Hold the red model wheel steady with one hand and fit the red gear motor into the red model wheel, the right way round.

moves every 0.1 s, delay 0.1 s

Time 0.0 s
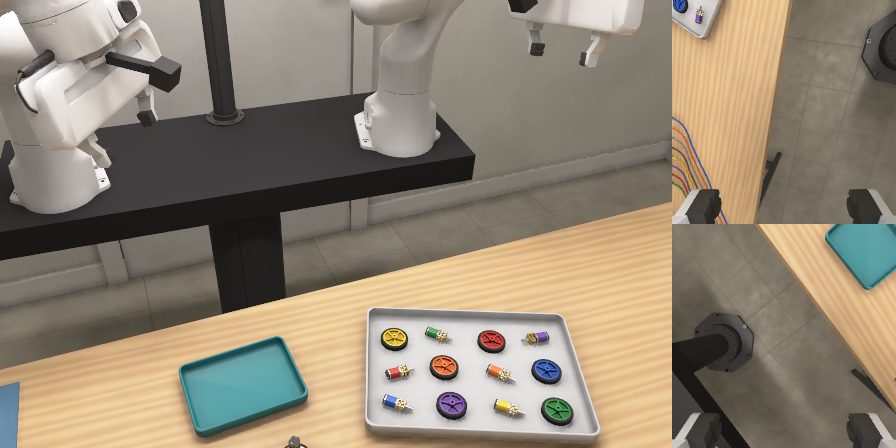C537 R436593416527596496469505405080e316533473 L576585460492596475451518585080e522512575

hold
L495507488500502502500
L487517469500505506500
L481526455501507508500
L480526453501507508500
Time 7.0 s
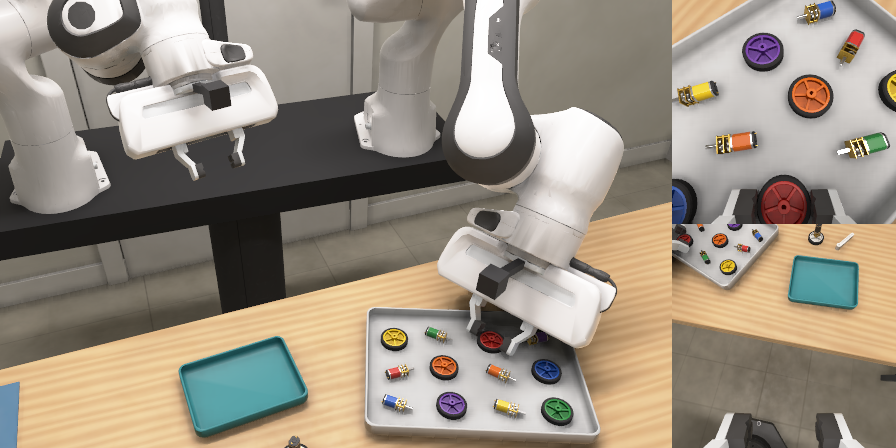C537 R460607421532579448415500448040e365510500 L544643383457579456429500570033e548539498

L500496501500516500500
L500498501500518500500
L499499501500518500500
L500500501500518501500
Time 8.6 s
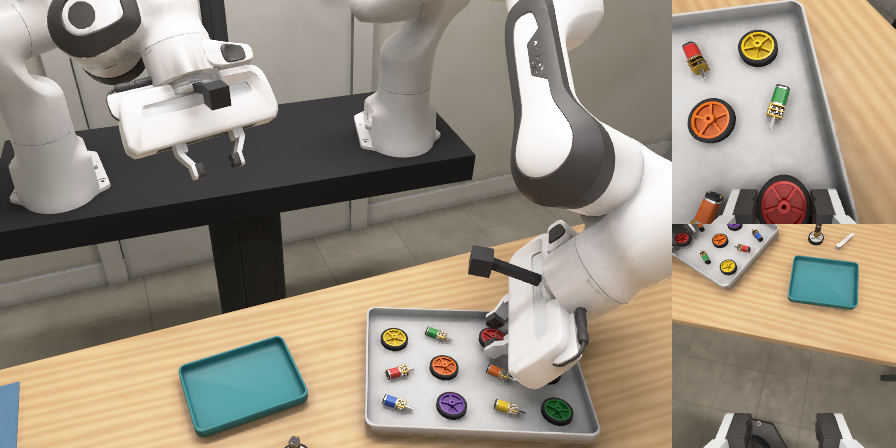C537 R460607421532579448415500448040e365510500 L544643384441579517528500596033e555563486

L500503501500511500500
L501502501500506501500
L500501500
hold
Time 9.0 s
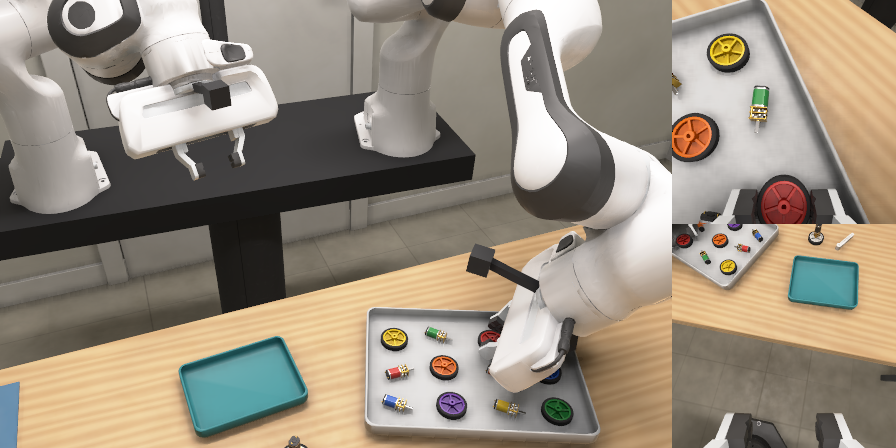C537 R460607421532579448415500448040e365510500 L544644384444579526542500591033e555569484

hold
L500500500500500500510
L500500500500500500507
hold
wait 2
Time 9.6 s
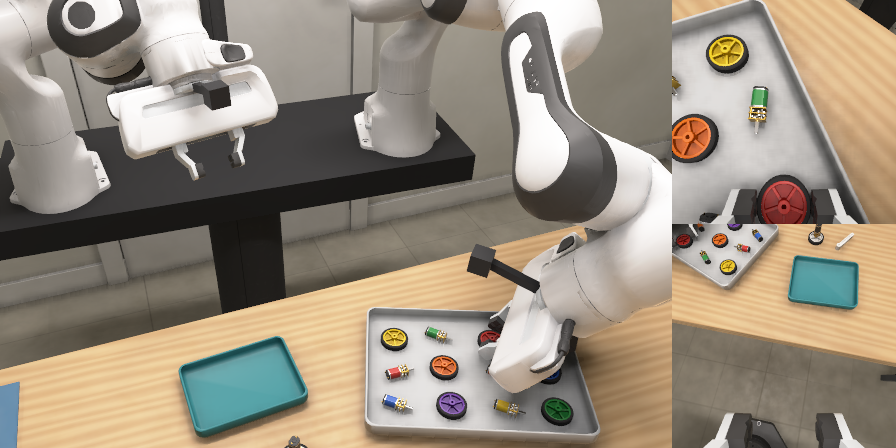C537 R460607421532579448415500448040e365510500 L544644384444579526542500591043e555569484

hold
L500495499
L500486499
L494483497500497498479
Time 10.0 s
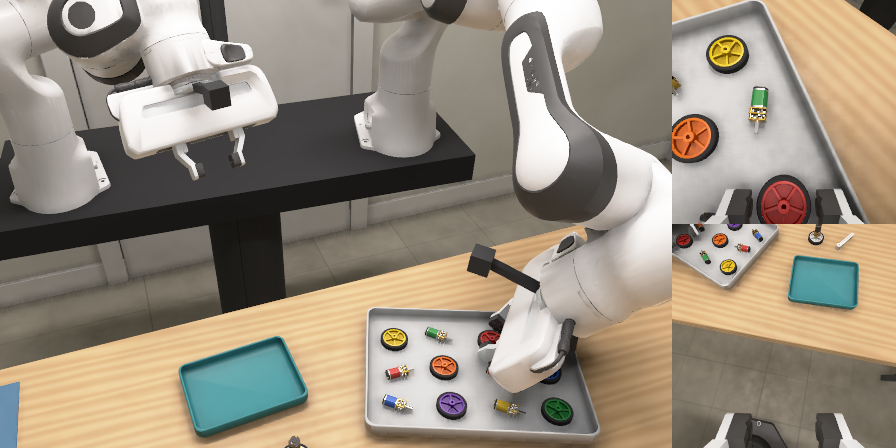C537 R460607421532579448415500448040e365510500 L544642384444579526542500591040e555568484

L485488494500491495500
L477495492500487492500
L475497490499485491500
L474497489499485491500
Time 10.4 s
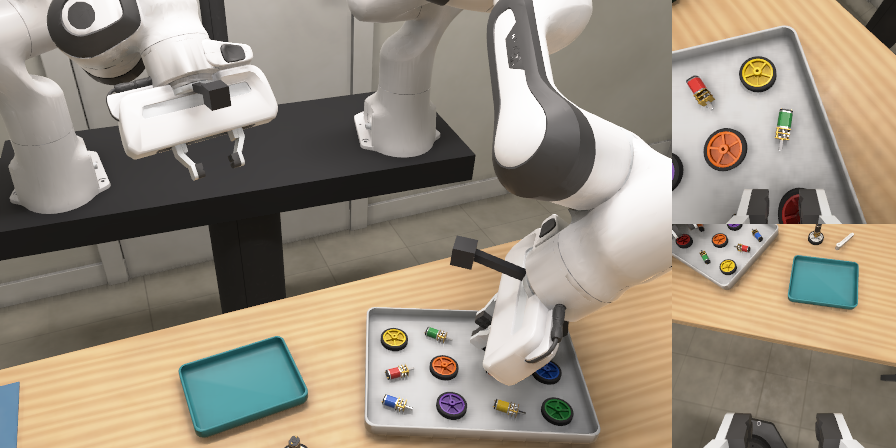C537 R460607421532579448415500448040e365510500 L537638381447583518528497596019e550559486

L474497489499485490500
L474497488499484490500
L473497488499484490500
L474498489499484490500
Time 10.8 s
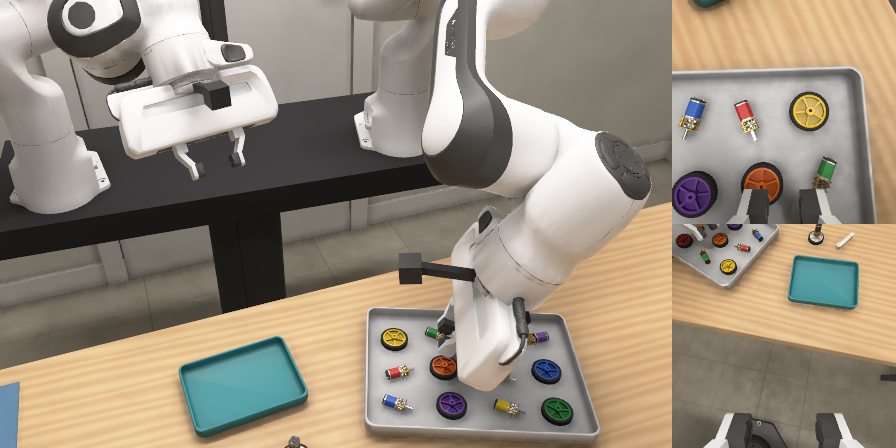C537 R460607421532579448415500448040e365510500 L526637376457590505503496600019e541553488

L473497489498485491500
L474497489498485491500
L474498489499485490500
L479498492500488492500
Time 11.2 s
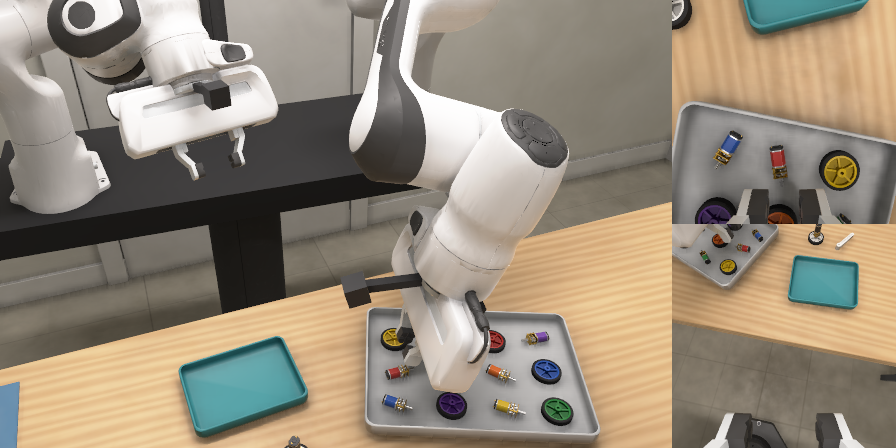C537 R460607421532579448415500448040e365510500 L515636371470595495479498598019e531551488

L490499496
L500501499499499499500
hold
L498499500
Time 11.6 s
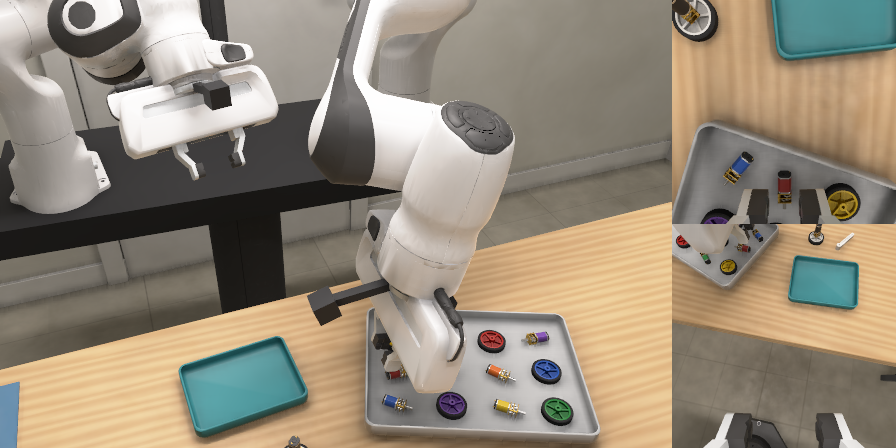C537 R460607421532579448415500448040e365510500 L511636370475597492471500596019e529551488

hold
hold
L501501500
hold
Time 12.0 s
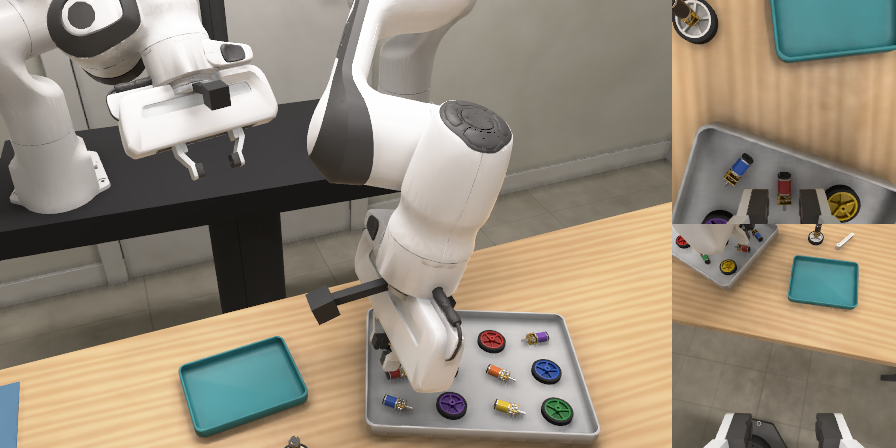C537 R460607421532579448415500448040e365510500 L511635370475597492471500596019e529551488

L501500500
hold
hold
L500511500
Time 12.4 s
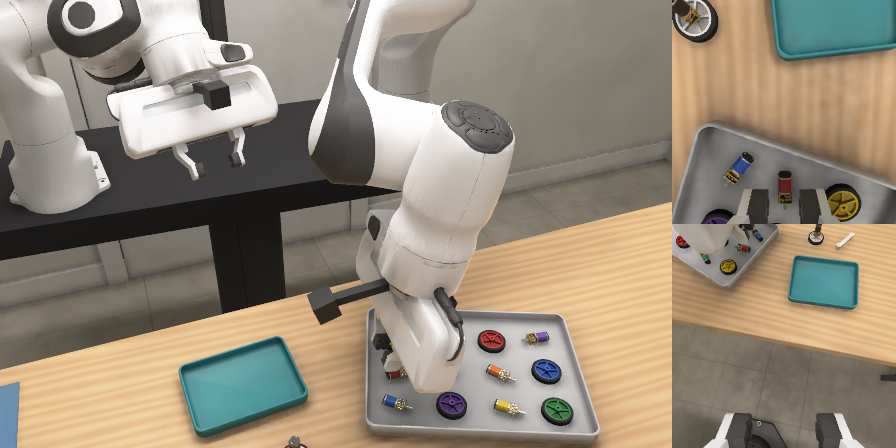C537 R460607421532579448415500448040e365510500 L511635370475597492471500596019e529551488

L500521500
R500500500 L500524501
L500515500
L500509500
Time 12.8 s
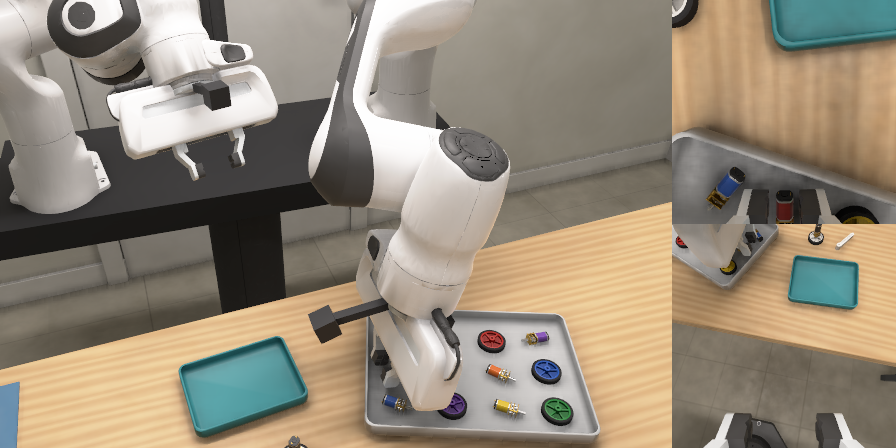C537 R460606421532579448415500448040e365510500 L511644370475597492471500596019e529555486

L500506500
L500503500
L500501500
L500501500500500500481
hold
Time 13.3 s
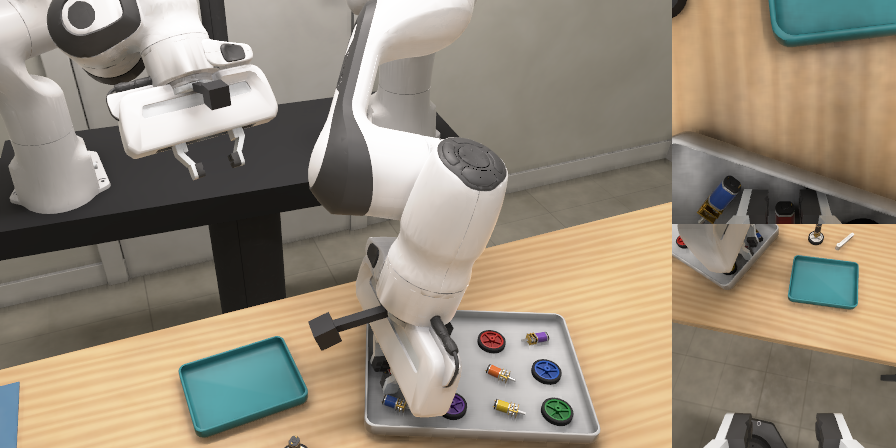C537 R460606421532579448415500448040e365510500 L511645370475597492471500596019e529555486

hold
hold
hold
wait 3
L500490500
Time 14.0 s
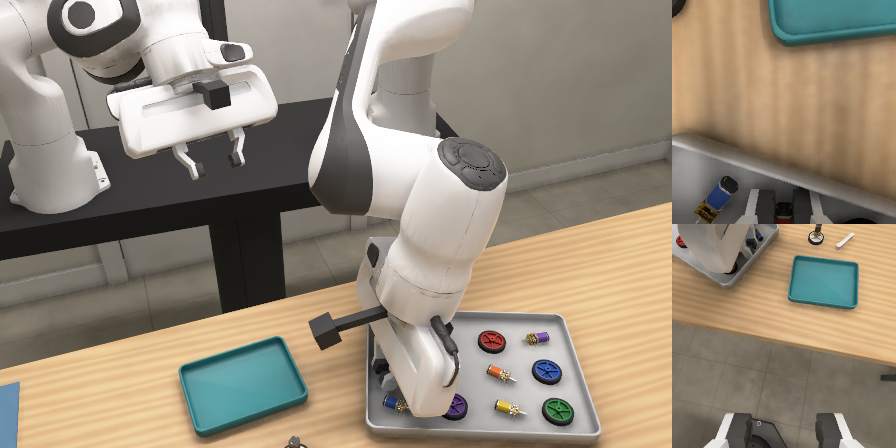C537 R460606421532579448415500448040e365510500 L511645370475597492471500596011e529555486

R503501499 L501480501
R519506492499497500500 L505474504501500504500
R536512484500493500500 L510477510503501508500
R545515480500491500500 L517480516504501513500
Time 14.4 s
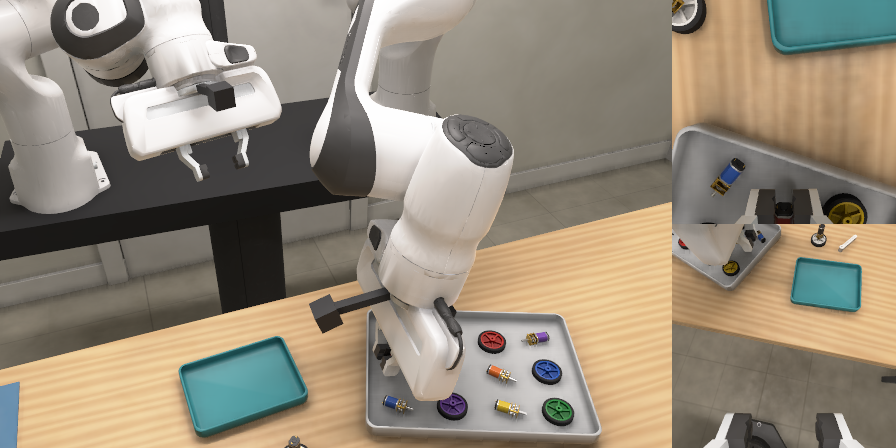C537 R466608419534579449416500445040e374512495 L512637371471596493471498596011e531550489

R544513481500491499500 L519479522505502516500
R544513481500492499500 L521478524505502518500
R544514480499492499500 L522480524506502519500
R544513480499492499500 L522479524506502519500
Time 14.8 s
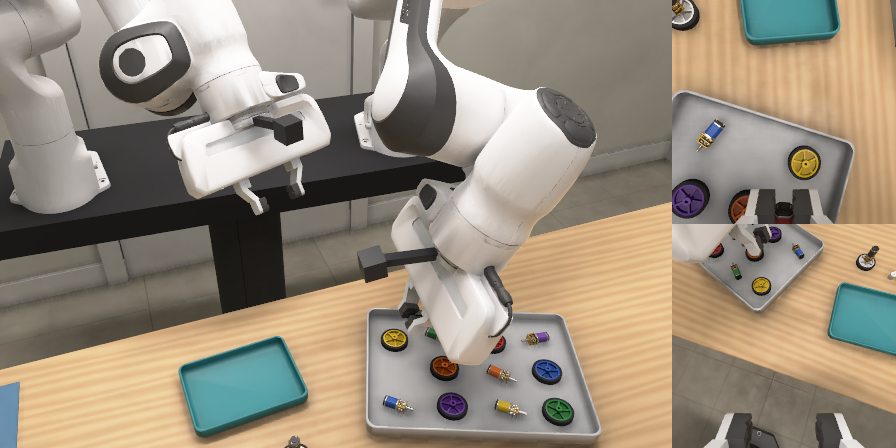C537 R484615410540580454424500435040e390519484 L520628381450587500476486596011e542543494

R544513480499491499500 L522479524506502518500
R544513479499491499500 L522479524506502519500
R544513479499492499500 L522478524505503519500
R544513480500492499500 L523479524505503519500
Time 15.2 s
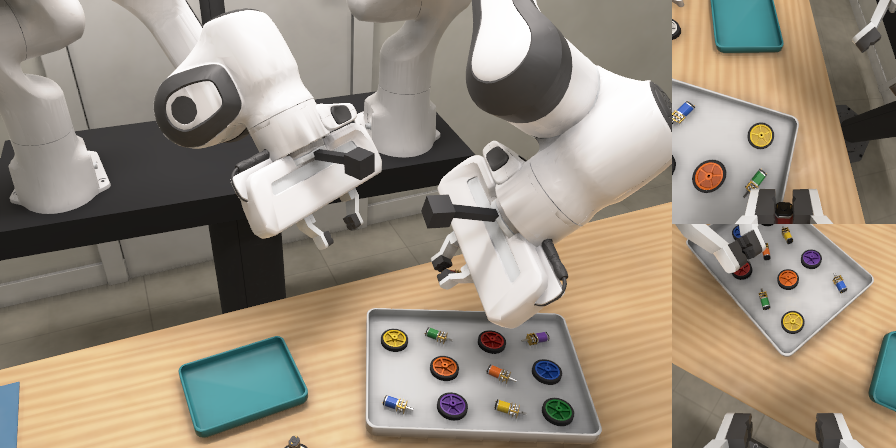C537 R506622401546579460434499425040e400531471 L531618392427567509486472595011e552540498

R544513481500492499500 L523479524506502519500
R544513479499492498500 L523479524506502519500
R544514480499491498500 L523479524506503519500
R544514480500491499500 L523479524506503518500
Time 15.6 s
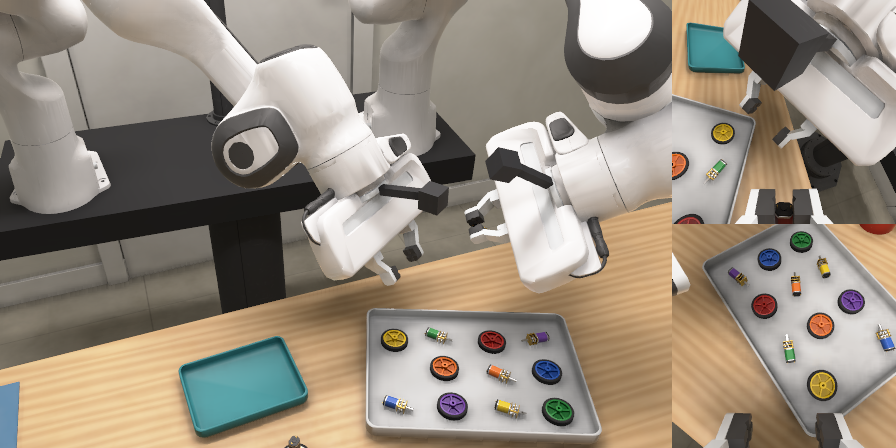C537 R526628392551579466445500417040e408548458 L541608403412544516498462592011e561540501

R543513480500492499500 L523480524506502518500
R540512482499493498500 L522480522505502518500
R537510484499493498500 L519482520504502516500
R527509488499495499500 L519482520504502516500
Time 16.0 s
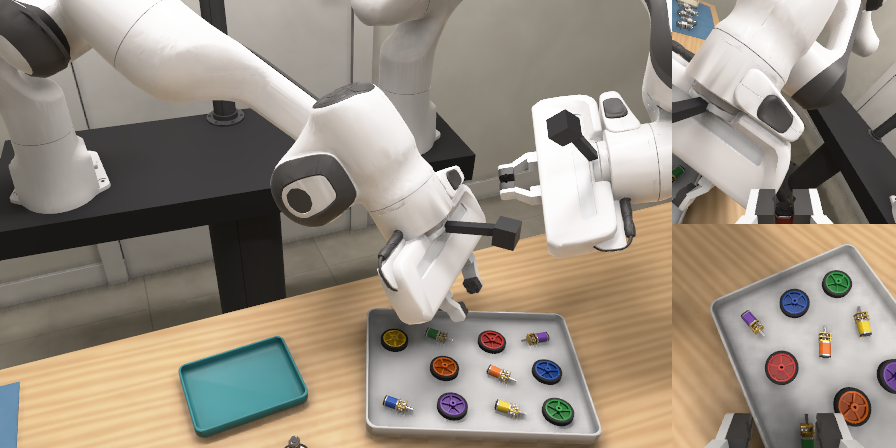C537 R541633385554579472454500411040e417572452 L549601411405523520509457590011e568542504

R512504494 L522480522505502517500
L519484518504502515500
L509492509
hold
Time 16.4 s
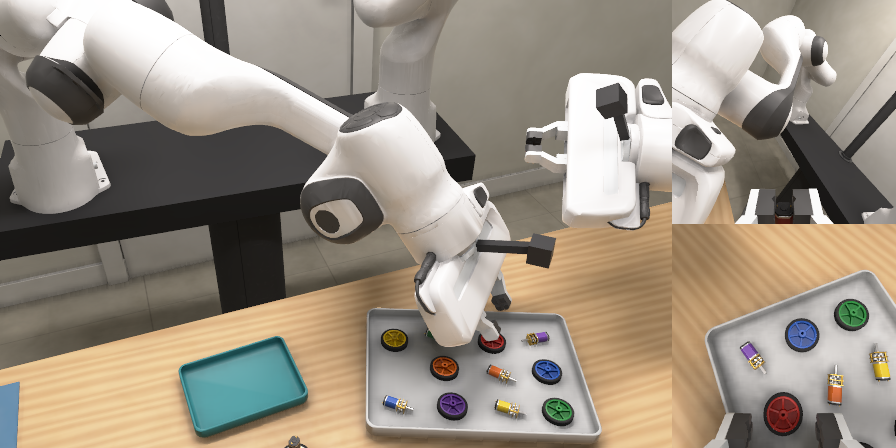C537 R546635383555579473457500410040e419579453 L557594419403501523520455587011e574544506

hold
hold
hold
hold
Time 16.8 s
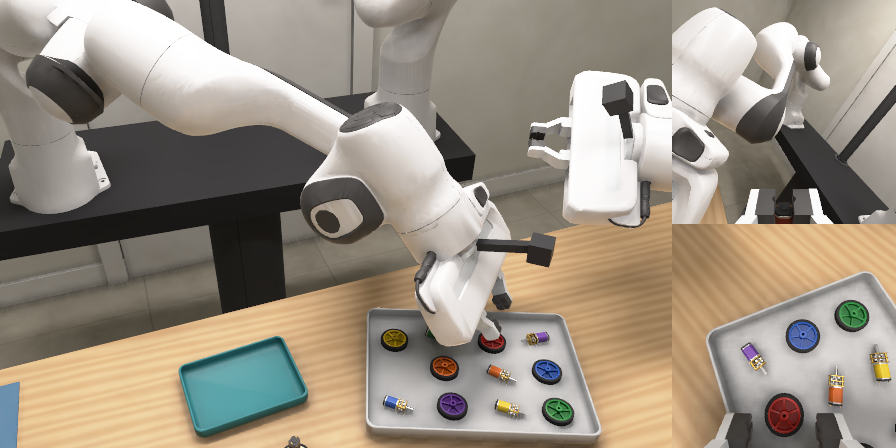C537 R546635383555579473457500410040e419579453 L557594419403501524521455587011e574545506

L499501499
L498500499
hold
hold
R500500500
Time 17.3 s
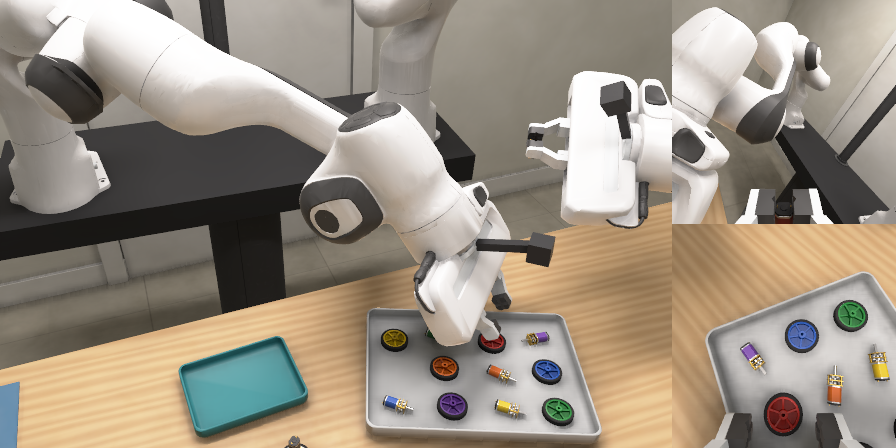C537 R546635383555579473457500410040e419578453 L556594419403501524521455587011e574545506

R500501500
R500510500
R500520500
R500522500 L500501500
R500516499
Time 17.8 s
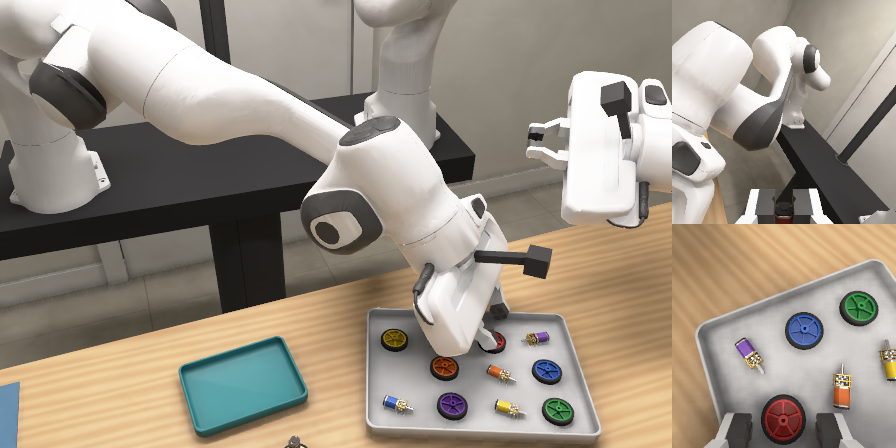C537 R546642383555579473457500410040e420583453 L556594419403501524521455587011e574545506

R500509499
R500507500
hold
hold
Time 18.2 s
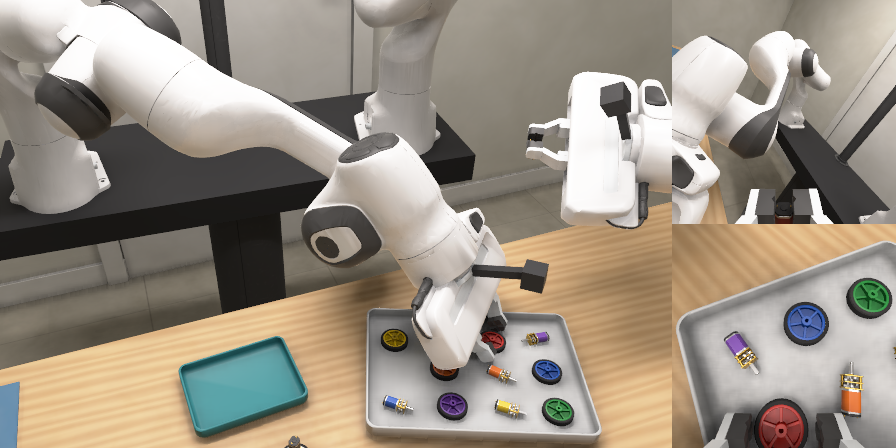C537 R546644383555579473457500410040e421585454 L556594419403501524521455587011e574545506

R500501500500500500460
hold
hold
hold
hold
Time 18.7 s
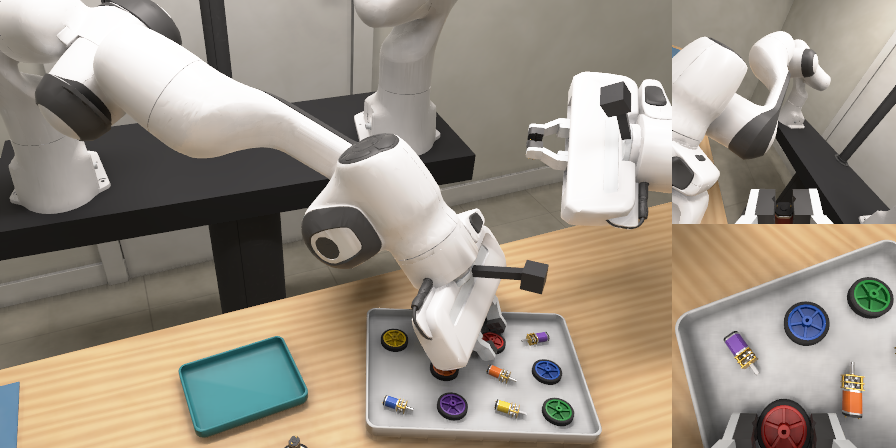C537 R546644383555579473457500410033e421585454 L556594419403501524521455587011e574545506

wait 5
R501500501
hold
hold
hold
R500491500
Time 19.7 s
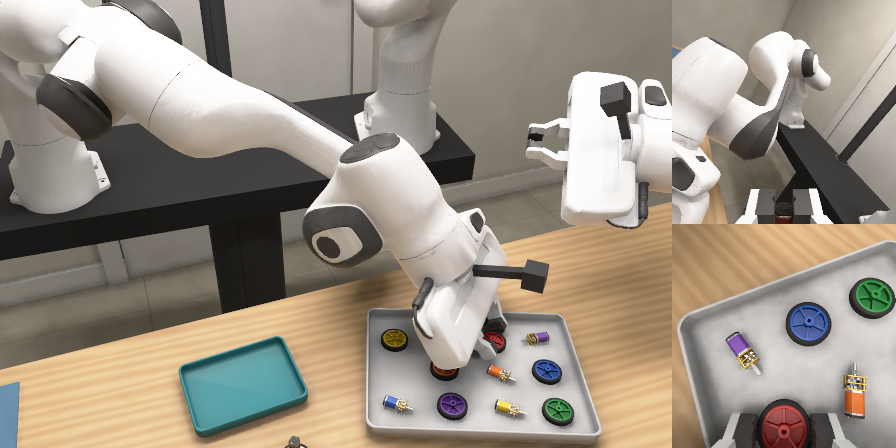C537 R547644383555579473457500410033e421585454 L556594419403501524521455587011e574545506

R499481501
R495475503502499498500
R488478507504498496500 L497500498
R477480514507497493500 L483504489
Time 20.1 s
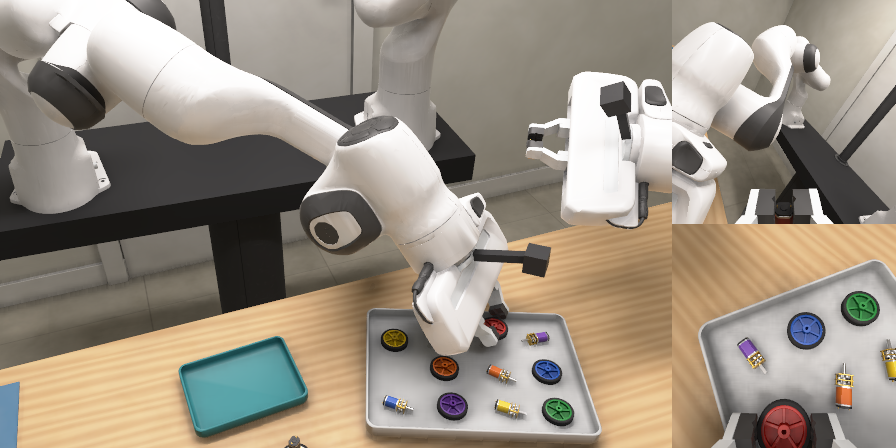C537 R545636384557578475457502410033e416575451 L556594419403501524521455587011e573545505

R470479522510496490500 L467508480
R465478524512495488500 L458509476
R465479525512494488500 L459509475
R465478525512494488500 L460510475
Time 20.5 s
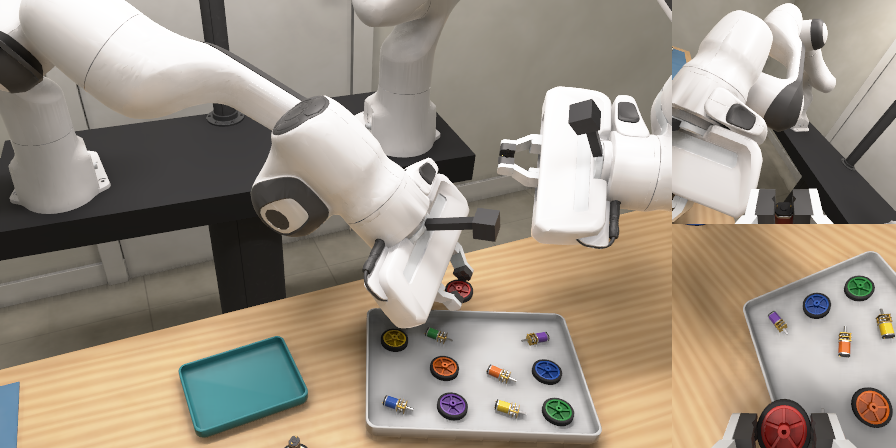C537 R530626394572569490465523409033e397559443 L540598409403501524521455587011e569548500

R466478526512495488500 L459510475
R466478525512495487500 L459510476
R468478523511495488500 L460509478
R480485513507496492500e462515486 L465508490
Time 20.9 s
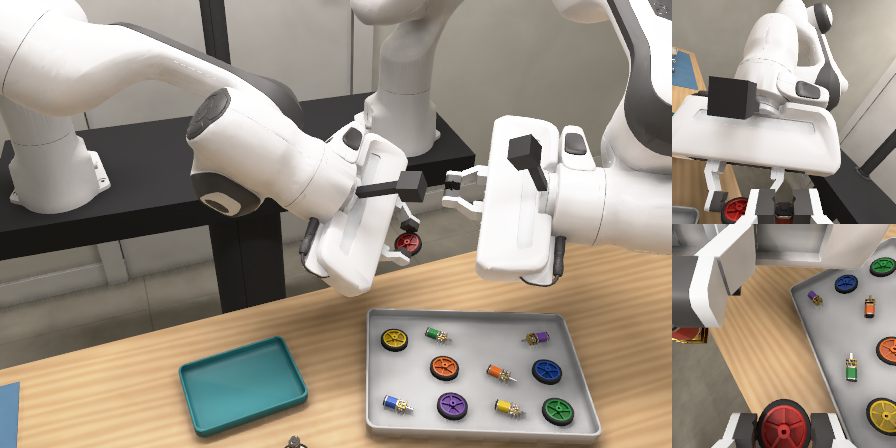C537 R515617405583556504476543413033e373558435 L522602399403501524521455587011e563553493

R494494505e484512493 L473507503
L486504505
R499500499
L501500500
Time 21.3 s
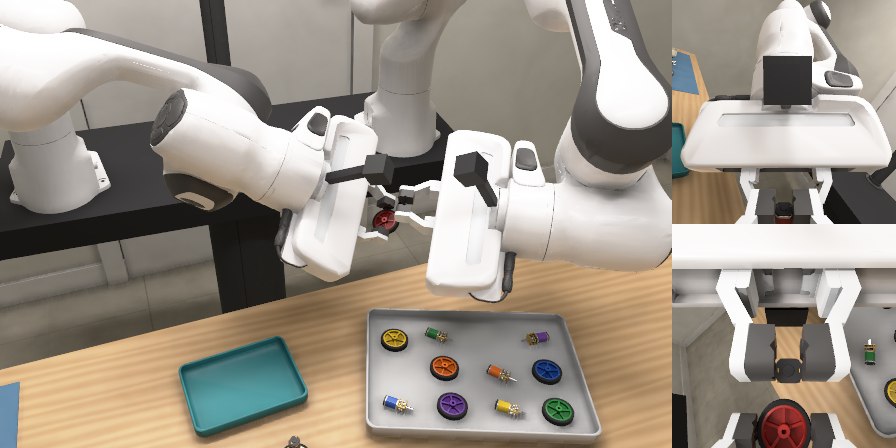C537 R513615406584553507479545413033e369561433 L514604400403501524521455587011e561551493

R501500501
hold
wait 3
L501500501
hold
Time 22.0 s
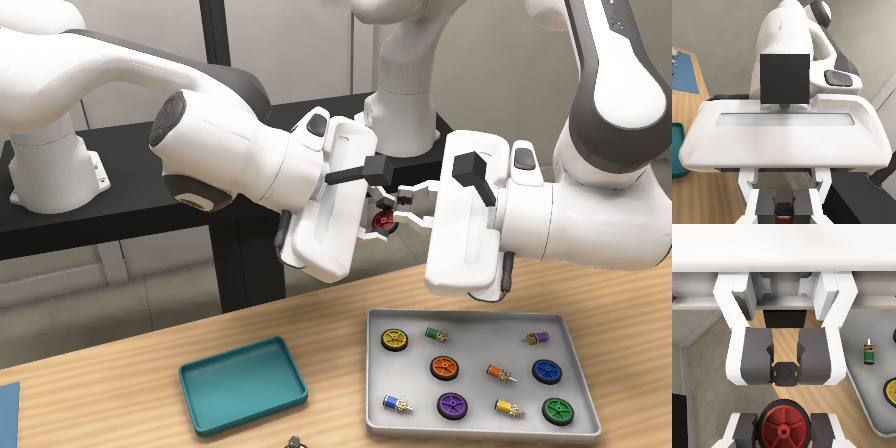C537 R514616407584553508479545413033e369561433 L515604400403501524521455587011e561551494

hold
hold
L490502503
L480505507500499499500
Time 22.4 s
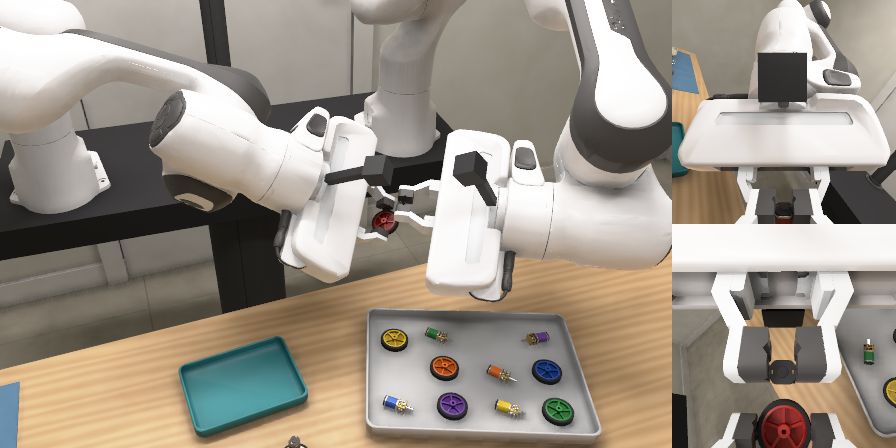C537 R514616406584553507479545413033e369561433 L515604400403501523521455587011e560550494

L479504507
L488503505
L496503502
hold
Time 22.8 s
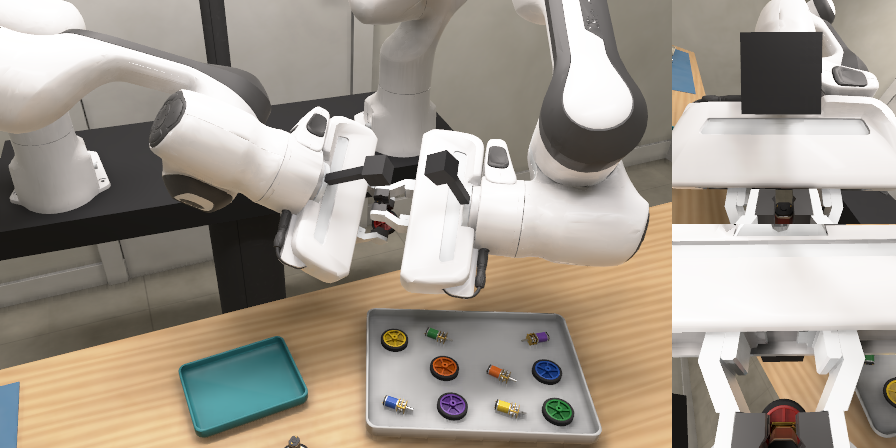C537 R514616407584553508479545413033e369561433 L508606403403502523520455587011e558547495

hold
hold
L500501500
L501502501
L501503501
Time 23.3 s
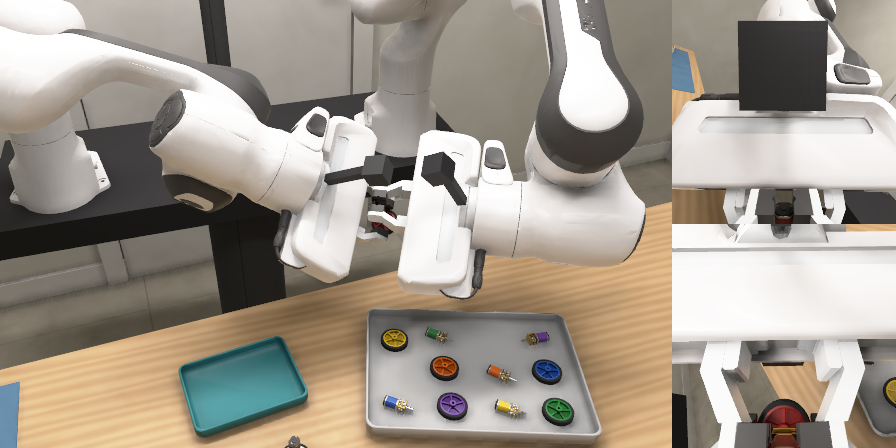C537 R514616406584553507479545413033e369561433 L508606403403502523520455587011e558548495

L502502501
L501502501
hold
hold
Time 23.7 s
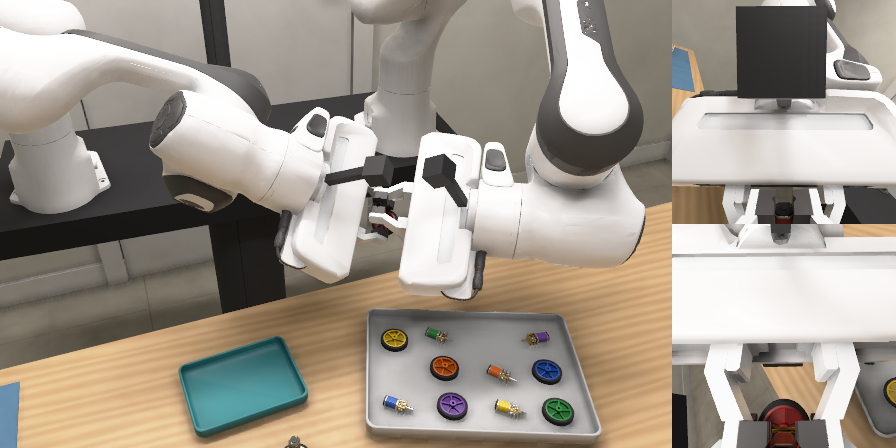C537 R514616407584553508479545413033e369562433 L508607403403502523520455587011e558548495

hold
L501502501
L502504501
L503505502
L504506502
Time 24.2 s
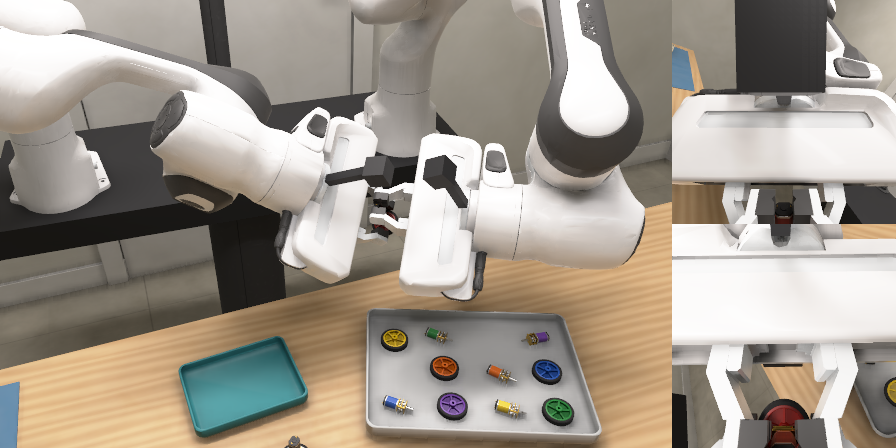C537 R514616407584553508479545413033e369562433 L508608404403501523520455587011e559548495

L504506502
L504507502
L505508502
L505508502
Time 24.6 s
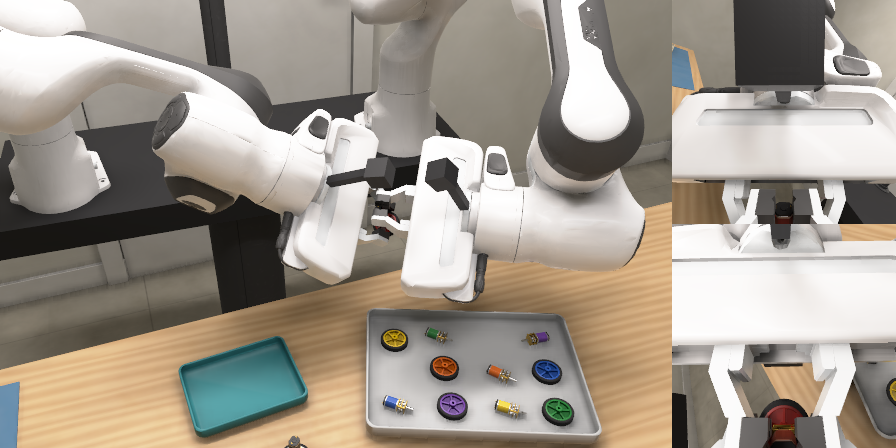C537 R514617407584554508479546413033e370562433 L509609404403501523520455587011e559548495

L504508502
L504508503
L504508503
L504508502
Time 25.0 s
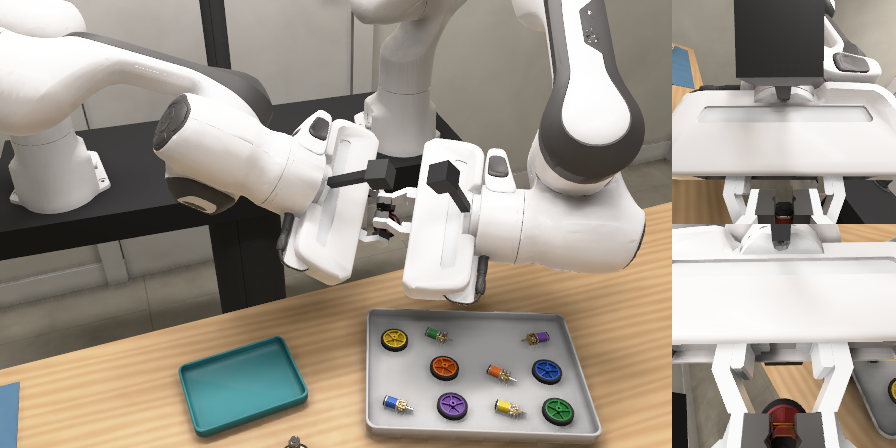C537 R514617407584554508479546413033e370562433 L509610405403501523520455587011e559548495

L504507502
hold
L503505502
hold
L503505501
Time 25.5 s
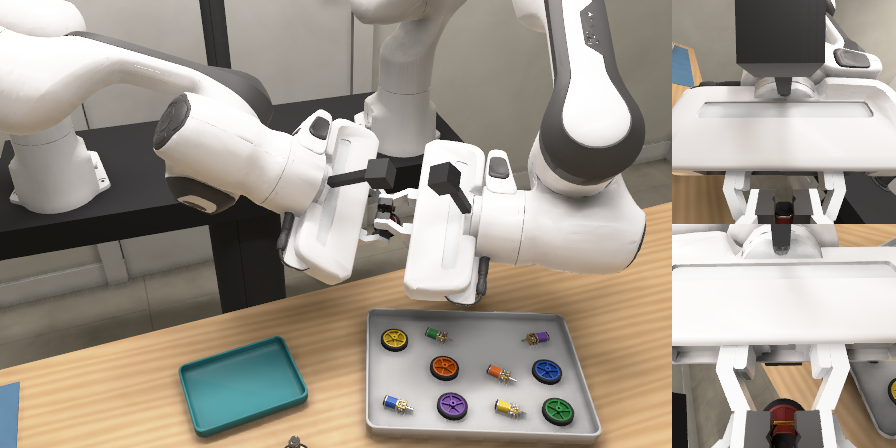C537 R514617407584554508479546413033e370562433 L510610405403501523520455587011e559548495

L501502500
L499499499
L498496498
L497495498
hold
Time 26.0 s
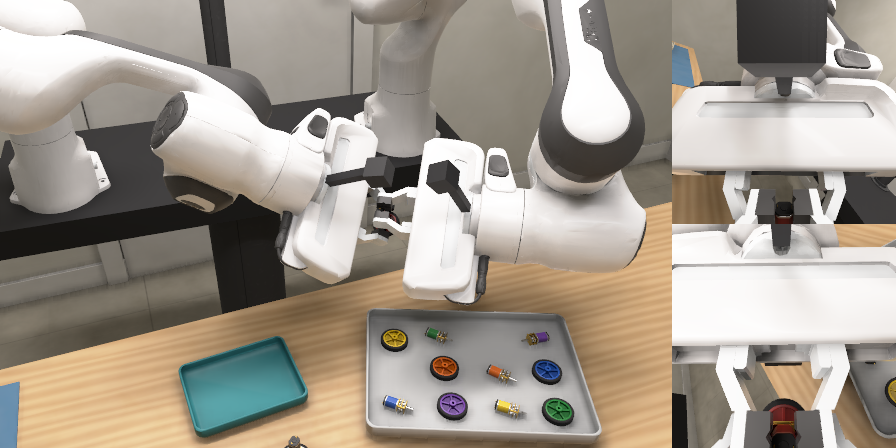C537 R514616407584553508479545413033e369562433 L509609404403502523519455587011e559548495

L498498500
hold
hold
L499499500500500500510
L499499500500500500508
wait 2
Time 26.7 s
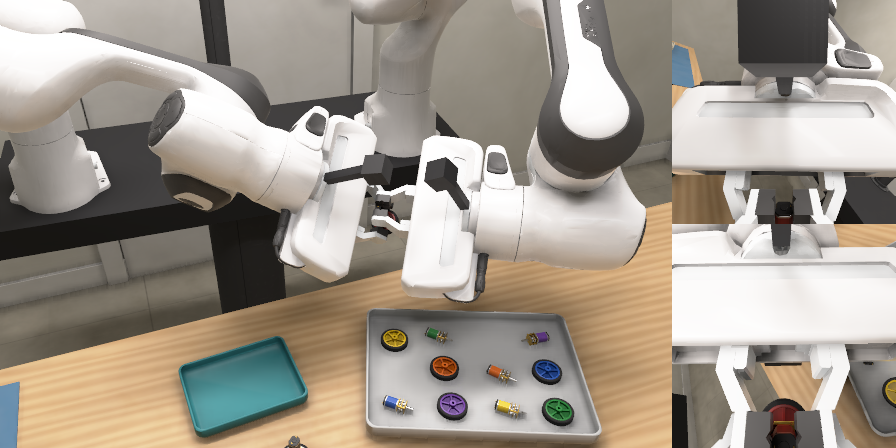C537 R513615406584553507479545413033e369561433 L509608404403502523519455587011e559548495

hold
hold
hold
hold
hold
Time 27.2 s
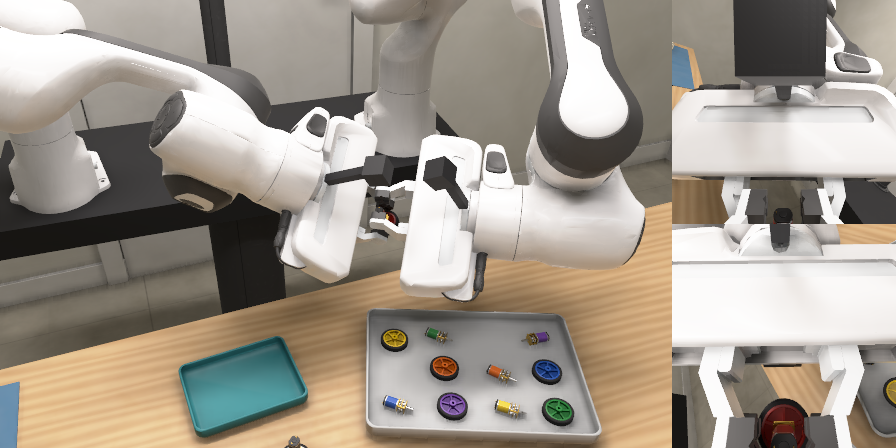C537 R514616407584553508479545413033e369561433 L509608404403502523519455587021e559548495

hold
hold
hold
L512498496
L524496492500500500540
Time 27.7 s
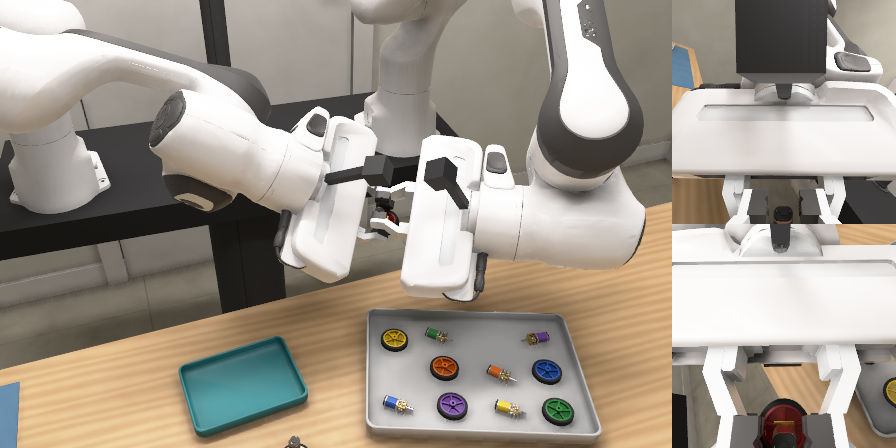C537 R514615406584553507479545413033e369561433 L512607403403502523519455587019e559548495

L532494492500500500540
R503502498499500501500 L531492497500500500540
R516511489495502505500 L539490508500500500540
R531519480491504510500 L548490517500500500540
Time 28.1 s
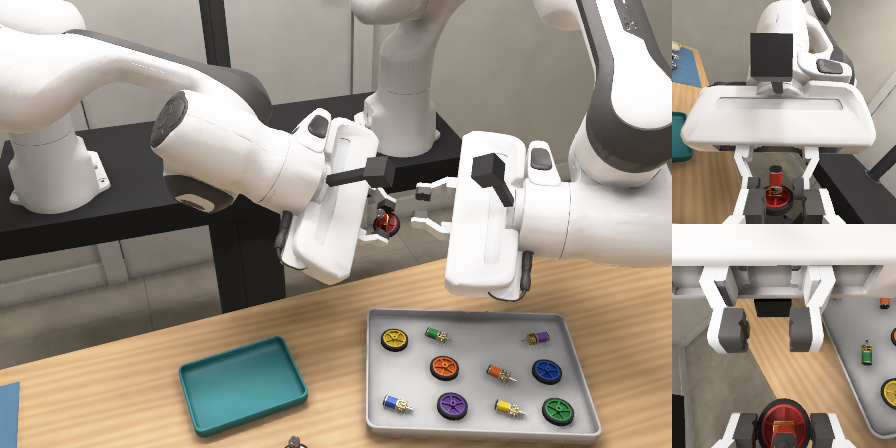C537 R516618404583556505477542412033e373561434 L525604403403502523519454587044e564551496

R539522475489505513500 L552489521500500501536
R538520471487506513500 L549488521
R538520472486506513500 L550488521500500500500
R538519474487506512500 L551488521
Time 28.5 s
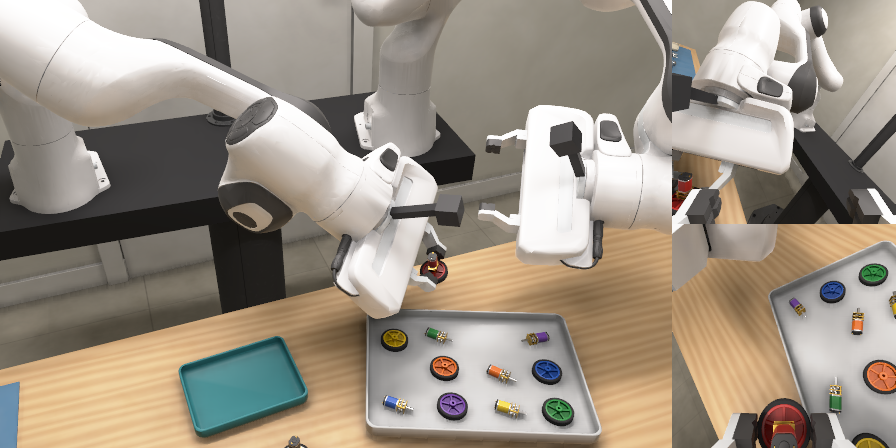C537 R535629391568572488464518409033e398563442 L550599413402502522519455587080e571548501

R536518476488506511500 L546489520
R532518477488505510500 L541491518
R524517485490504508500 L530493513
R512520494 L515497506
